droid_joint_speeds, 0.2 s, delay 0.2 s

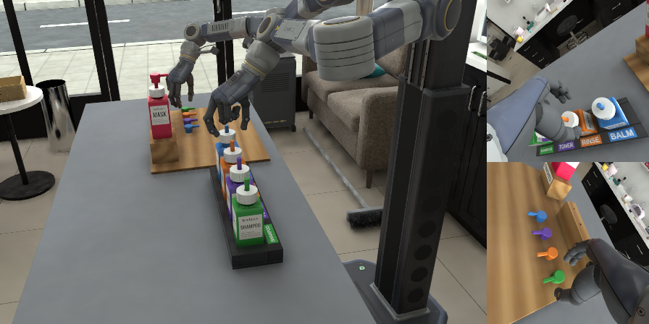R joints 68 63 -69 36 95 -74 -85, 495 -526 57, 0 0 -100, 74 68 0, 53, tips 15 13 124, 24 81 125, 6 81 125, -10 40 66, -22 39 59. L joints 28 87 -99 111 46 -84 95, 466 64 194, 0 0 -100, -99 -11 0, 54, tips 15 -12 125, 24 -81 125, 6 -82 125, -10 -40 66, -22 -39 60. Torso joints 649. Base. Camera 683 1043 627, -22 -86 -46, -96 26 -3

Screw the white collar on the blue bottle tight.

[-0.01, 0.00, 0.00, -0.01, 0.00, 0.00, -0.01, 0.45, 0.000, 0.000, 0.000, 0.000, 0.000, 0.000, 0.000, 0.000, 0.000, 0.000, 0.000, 0.000, 0.000, 0.000, 0.000, -0.44, -0.08, 0.14, -0.29, 0.10, -0.55, 0.54, 0.43, 0.000, 0.000, 0.000, 0.000, 0.000, 0.000, 0.000, 0.000, 0.000, 0.000, 0.000, 0.000, 0.000, 0.000, 0.000, 0.000, 0.000, 0.000, 0.00]
